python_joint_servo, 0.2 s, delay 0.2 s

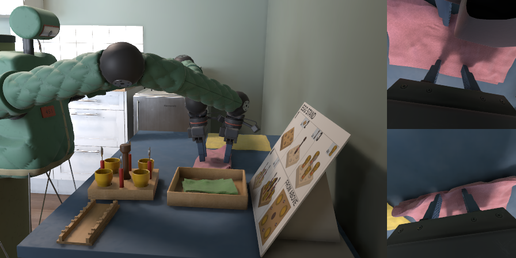R joints 108 15 -117 82 -63 76 53, 835 48 16, -14 -1 -99, 8 -100 0, 49. L joints 103 32 -106 109 89 -77 81, 745 42 16, 14 1 -99, 8 -100 0, 49. Torso joints 461. Base. Camera 994 -1276 419, -21 95 -22, 98 22 2
right.servo_j([1.877, 0.255, -2.035, 1.426, -1.092, 1.326, 0.931])
right.gripper.move(0.049)
left.servo_j([1.794, 0.560, -1.846, 1.898, 1.548, -1.342, 1.413])
left.gripper.move(0.049)
torso.move(0.461)
base.move(0.000, 0.000, 0.000)

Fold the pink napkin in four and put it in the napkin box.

right.servo_j([1.870, 0.252, -2.037, 1.422, -1.095, 1.322, 0.930])
left.servo_j([1.787, 0.559, -1.848, 1.896, 1.543, -1.338, 1.413])
